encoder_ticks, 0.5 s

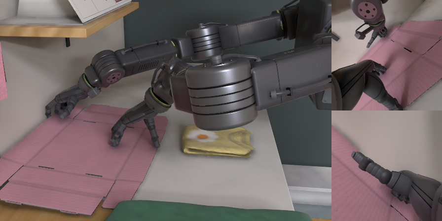R joints 76 -2 -82 39 36 -52 56, 736 5 16, 19 0 -98, 98 -1 19, 31, tips 101 17 41, 12 84 99, 5 36 63, -8 34 56, -18 33 51. L joints 85 41 -100 117 41 -71 83, 515 101 16, 3 0 -100, -100 7 -3, 81, tips 13 10 103, 18 -89 104, 3 -87 105, -11 -90 102, -24 -88 86. Torso joints 617. Base. Camera 326 925 429, 13 -92 -37, -99 -14 -1
2915,2030,1117,2493,2461,1459,2690,31,101,17,41,12,84,99,5,36,63,-8,34,56,-18,33,51,3014,2517,905,3374,2515,1240,2994,81,13,10,103,18,-89,104,3,-87,105,-11,-90,102,-24,-88,86,617,0,0,2048

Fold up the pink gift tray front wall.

2918,2042,1118,2527,2457,1438,2702,16,101,17,41,12,76,99,5,36,63,-8,33,55,-18,33,50,3009,2513,903,3358,2532,1251,2982,81,13,10,104,18,-90,104,5,-99,105,-10,-90,102,-24,-87,86,616,0,0,2048
